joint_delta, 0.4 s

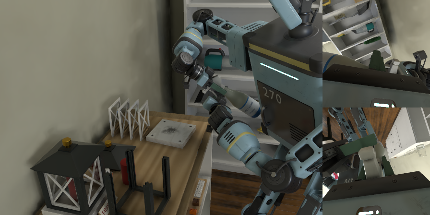R joints 10 102 -8 138 138 -88 67, 144 -300 239, -71 40 -58, -49 -87 0, 33. L joints 55 -9 -79 92 91 -34 93, 173 -318 193, -44 -89 -9, 72 -41 57, 0. Torso joints 469. Base. Camera 847 730 783, -34 -83 -45, -92 40 -5

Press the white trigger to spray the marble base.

R495497505496505494499467 L510503492512493510522500
